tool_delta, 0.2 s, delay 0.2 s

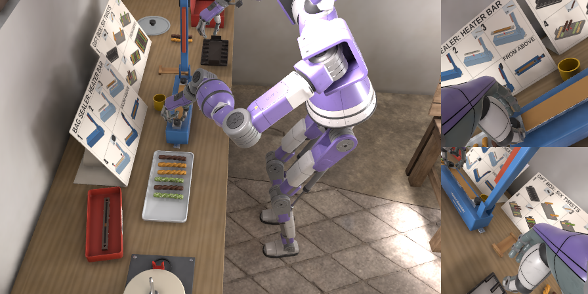R -9 1109 1698, 0 100 0, -92 0 -38, 34, tips 16 22 124, 24 71 125, 6 71 125, -10 40 66. L -125 1170 1221, 0 100 -1, 100 0 1, 30, tips 15 -24 124, 24 -69 126, 6 -69 125, -10 -40 66. Base. Camera 2032, 3 74 68, 100 -4 0

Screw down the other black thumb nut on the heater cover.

R500500500500500500501t500499500i500499500m500500500r500500500 L490500500500500490499t500500500i500500500m501500500r500500500 B500500500
